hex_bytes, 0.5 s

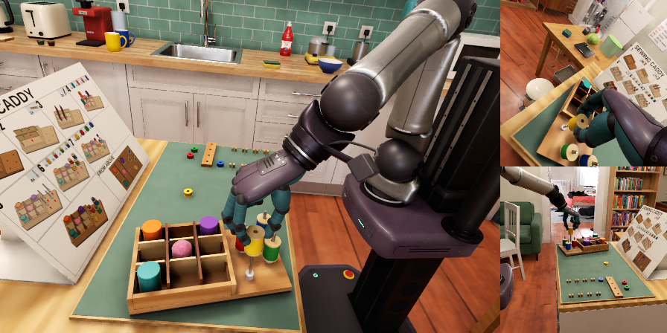R 39 327 339, 1 100 0, -97 1 -23, 22, tips 16 26 124, 25 62 126, 6 63 125, -10 43 56, -22 42 51. Base. Camera 1310, 5 52 85, 100 -10 0

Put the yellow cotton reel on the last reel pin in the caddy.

80880287A800800800EDD800800800800800800800800800800800800800800800800800800
